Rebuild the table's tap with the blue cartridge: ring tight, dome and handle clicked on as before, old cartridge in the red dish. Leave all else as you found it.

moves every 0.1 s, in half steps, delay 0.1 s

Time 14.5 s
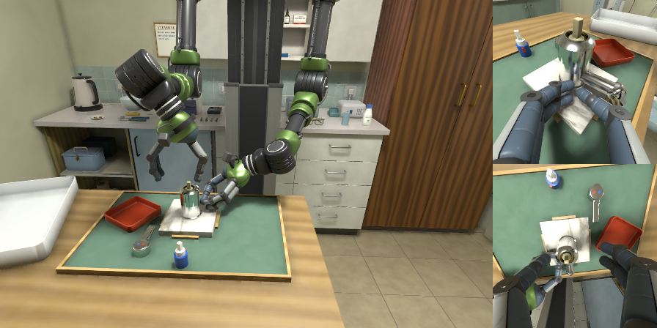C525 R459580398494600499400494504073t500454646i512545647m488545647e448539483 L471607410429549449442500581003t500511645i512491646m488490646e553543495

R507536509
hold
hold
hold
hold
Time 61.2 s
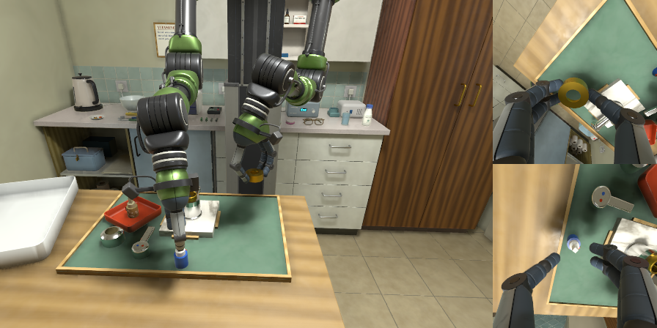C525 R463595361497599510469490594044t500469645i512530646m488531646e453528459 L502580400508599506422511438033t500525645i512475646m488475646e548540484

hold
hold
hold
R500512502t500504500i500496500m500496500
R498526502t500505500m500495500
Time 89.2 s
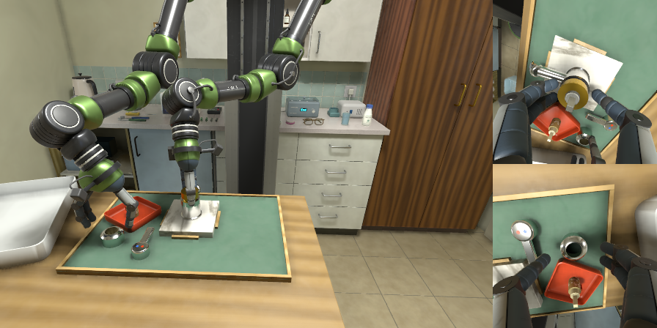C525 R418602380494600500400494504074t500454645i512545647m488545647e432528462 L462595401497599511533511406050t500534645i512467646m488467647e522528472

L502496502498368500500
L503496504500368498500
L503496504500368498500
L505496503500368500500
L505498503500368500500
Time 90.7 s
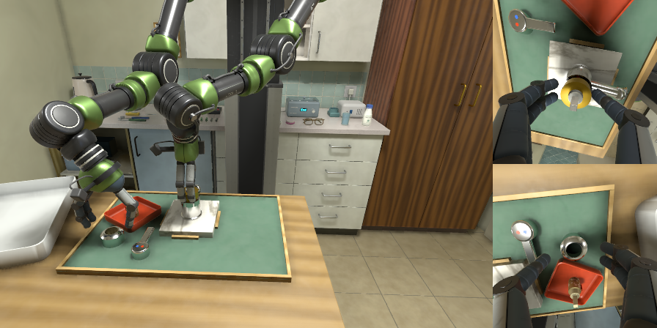C525 R419602380494600500400494504074t500454645i512545647m488545647e432528462 L462594401502599489486512598049t500534646i512467646m488467647e516515455

L501498504502370502500
L502498502500370502500
L502498500500368500500
L502498500500368500500
L502498502500368502500
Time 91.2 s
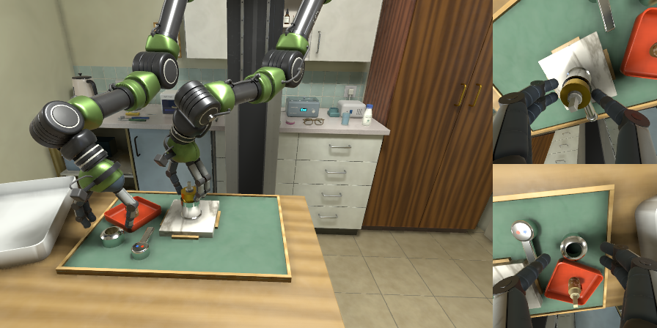C525 R418602380494600500400494504074t500454645i512545647m488545647e432528462 L462594401510599495411511544049t500534646i512467646m488467647e524525463

L502498502498368502500
L502498502498372502500
L500498502498386500500
L500498502498406500500
L500498500498438500500
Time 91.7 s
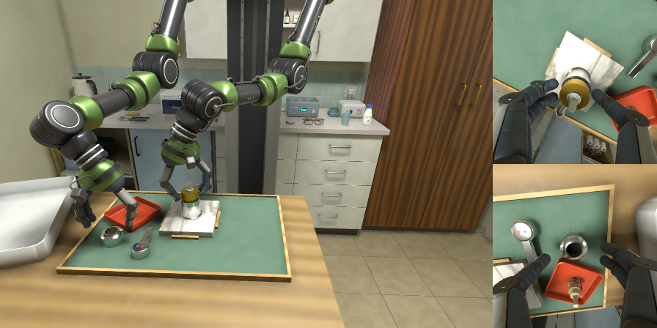C525 R419602380494600500400494504074t500454645i512545647m488545647e432528462 L462594401510599505411511455049t500534646i512467646m488467647e529531472

hold
hold
hold
hold
L503498504t500495500i500504500m500504500
Li500505500m500505500
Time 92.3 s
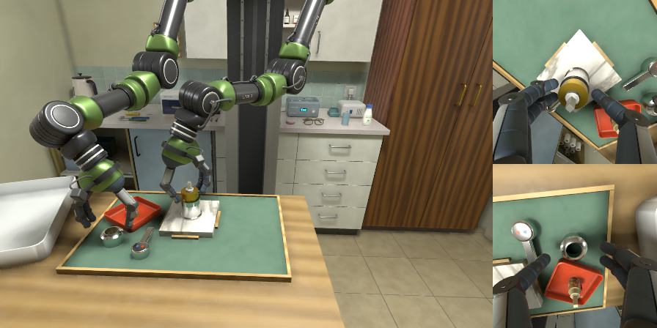C525 R419602380494600500400494504074t500454645i512545647m488545647e432528462 L462594401508599506422510438049t500534646i512467646m488467647e528532473

Lt500494500m500505500
Lt500494500i500505500m500505500
Lt500494500i500504500m500505500
L502498502500506500500t500499500i500504501m500501500
L503498504500528500500t500493498i500504499m500505499
L503500504500556500500t500480493i500514496m500515496
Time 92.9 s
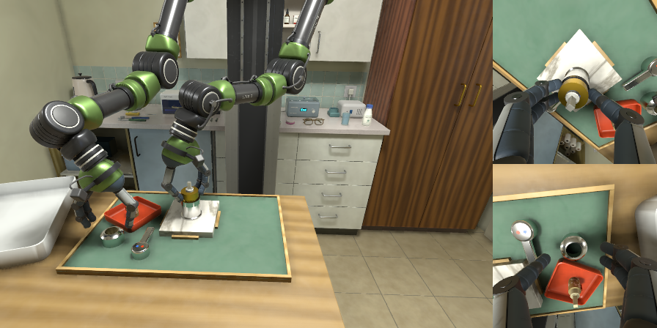C525 R418602380494600500400494504074t500454645i512545647m488545647e432528462 L461594401509599506421510439038t500528646i512473647m488472647e528532473

L503500504500588500500t500468486i500522492m500524492
L503498504502612500500t500466483i500525490m500526490
L503498506502626500500t500466483m500527490
L503498506502632502500t500467484i500525491
L505498505500634502500
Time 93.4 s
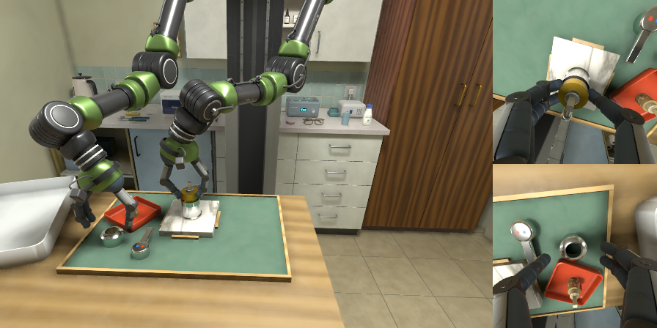C525 R418602380494600500400494504074t500454645i512545647m488545647e432528462 L461595401512599500401512496034t500525645i512475646m488474646e527530469

L505498505500634502500
L507498505500632500500
L507498503502632500500
L507498503502634500500
L508498503502634500500
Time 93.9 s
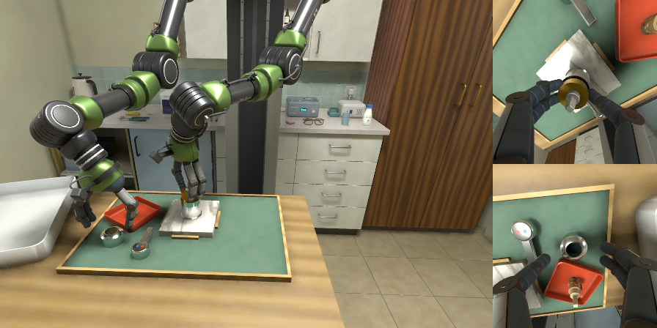C525 R418602381494600500400494504074t500454645i512545647m488545647e432528462 L461595402506599490441511580033t500525645i512475646m488474646e521522460

L508498501502634500500
L508498501500632498500
L508498501500632498500
L508498499500632498500
L508498499500634498500
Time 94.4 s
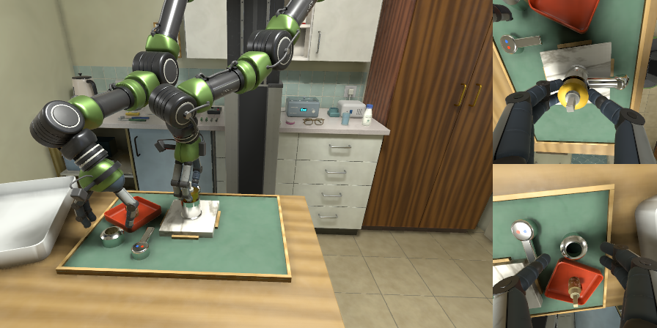C525 R419602381494600500400494504074t500454645i512545647m488545647e432527462 L462595403495599490534511593033t500525645i512475646m488474646e513512454

L508498497500634498500
L506498497498634498500
L506498497498634498500
L506498497498632498500
L503498495498632498500
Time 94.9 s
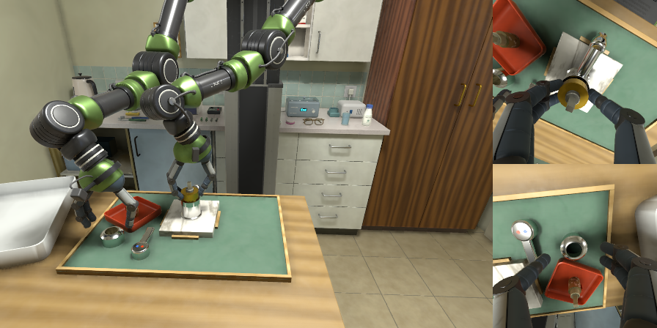C525 R419602380494600500400494504074t500454645i512545647m488545647e432527461 L462595402489599498596511524033t500525645i512475646m488474646e510513458

L501498496498632498500
L501498496498634500500
L502500498498634500500
L500500498498634500500
L500500498498632500500
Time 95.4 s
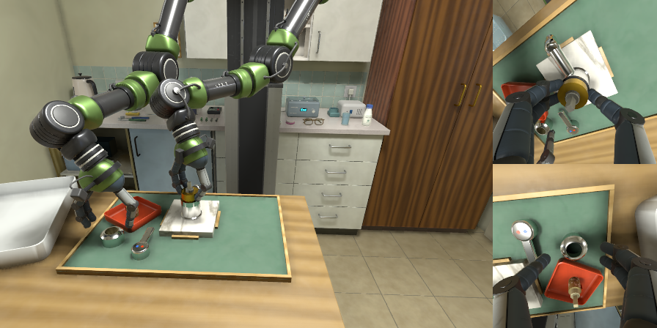C525 R419602380494600500400494504074t500454645i512545647m488545647e432528462 L462595402492599508573512433033t500525644i512475646m488474646e516523467

L500500500498632500500
L498500500498632502500
L498500502498630502500t500468486i500526490
L500500502498616502500
L500500502498594502500
